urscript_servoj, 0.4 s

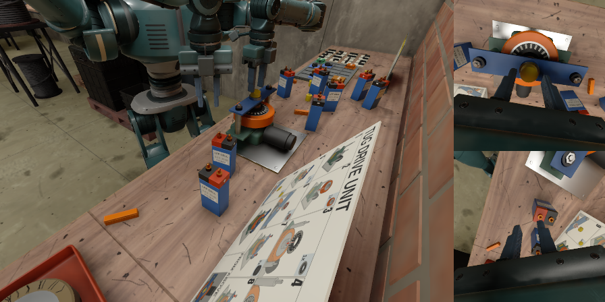R joints 121 24 -111 110 -65 75 110, 383 -57 1083, 0 0 -100, 54 84 0, 27. L joints 89 48 -78 130 -83 98 -84, 329 155 1055, 0 -1 -100, -24 97 -1, 44. Torso joints 440. Base. Camera 789 -303 1315, -62 46 -64, 59 80 1
servoj([2.1188, 0.4224, -1.9314, 1.9235, -1.1324, 1.3039, 1.9178]) # right
rq_move(192) # right
servoj([1.5498, 0.8433, -1.3633, 2.2755, -1.4563, 1.7165, -1.4587]) # left
rq_move(153) # left
set_torso([0.440])
set_base([0.000, 0.000, 0.0000])

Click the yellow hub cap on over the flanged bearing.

servoj([1.5347, 0.8455, -1.3730, 2.2791, -1.4775, 1.7067, -1.4604]) # left
